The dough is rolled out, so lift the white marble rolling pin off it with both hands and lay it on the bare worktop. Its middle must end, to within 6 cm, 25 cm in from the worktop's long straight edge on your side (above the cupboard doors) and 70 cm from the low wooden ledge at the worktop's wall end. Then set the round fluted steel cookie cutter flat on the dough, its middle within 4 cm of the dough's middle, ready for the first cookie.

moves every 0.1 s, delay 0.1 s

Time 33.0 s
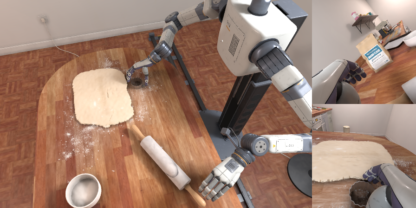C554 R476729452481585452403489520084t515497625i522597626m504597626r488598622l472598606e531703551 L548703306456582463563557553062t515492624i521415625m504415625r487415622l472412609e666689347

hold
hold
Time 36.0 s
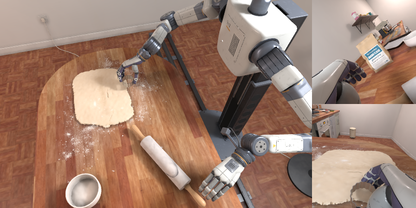C554 R462719446486585450401490510057t515509625i521581625m503582625r488577622l472579609e522697545 L548703306456582463563557553062t515492624i521415625m504415625r487415622l472412609e666689347

R452496481500487500500e481482477
R453498481500487501500
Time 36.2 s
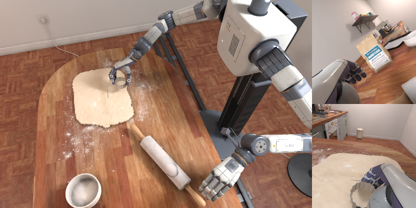C554 R452718442491585448400490501057t515509625i521581625m504583625r488577622l472579609e518694541 L548703306456582463563557553062t515492624i521415625m504415625r487415622l472412609e666689347

R456503481500488501500
R460509483499490501500
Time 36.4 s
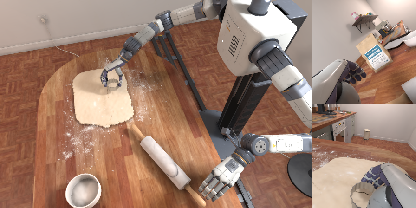C554 R443718438496585448401490491057t514509625i521581625m504583626r487578621l472579609e514690535 L548703306456582463563557553062t515492624i521415625m504415625r487415622l472412609e666689347

R471516488500493500500
R483520494t501515499i500492500m500495499
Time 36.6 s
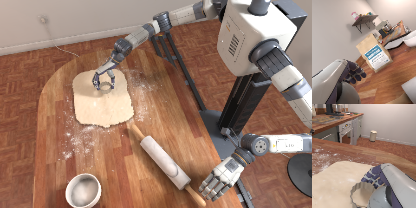C554 R434719434500585447402490483057t514509625i521581625m504583626r487578621l472579609e511688528 L548703306456582463563557553062t515492624i521415625m504415625r487415622l472412609e666689347

R493517497500499501500
R498513499
